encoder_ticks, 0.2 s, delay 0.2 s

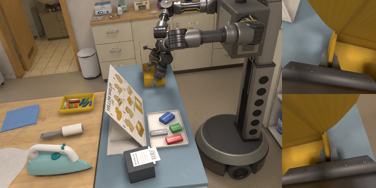R joints 92 16 -115 96 -58 -31 -14, 620 -123 22, 53 2 -85, 3 -100 0, 9. L joints 95 8 -119 96 -61 -28 -1, 598 87 20, 49 2 -87, 4 -100 0, 9. Torso joints 708. Base. Camera 601 1461 882, 5 -83 -56, -99 2 -11
3092,2233,743,3139,1389,1690,1883,9,3126,2136,690,3138,1357,1732,2041,9,708,0,0,2048

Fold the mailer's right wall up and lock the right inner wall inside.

3070,2221,726,3149,1402,1606,1908,8,3122,2137,690,3130,1362,1739,2032,0,708,0,0,2048
